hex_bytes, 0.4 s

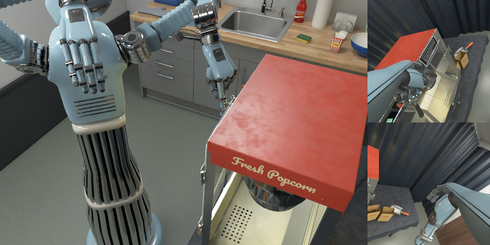R -220 439 699, 0 100 0, 30 0 -95, 108, tips 16 23 126, 25 155 127, 7 155 127, -11 156 122, -28 156 103. L 96 637 879, -15 96 25, -47 -29 84, 0, tips 34 -119 85, 32 -167 127, 6 -62 69, -9 -58 63, -22 -57 57. Camera 2080, 0 65 76, 100 0 0

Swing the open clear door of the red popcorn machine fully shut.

8018008008008007FF0008008008008008008008008008008008008008008008007CE7B67F382A8297B9FFF800800800800800800800800800800800800800800800
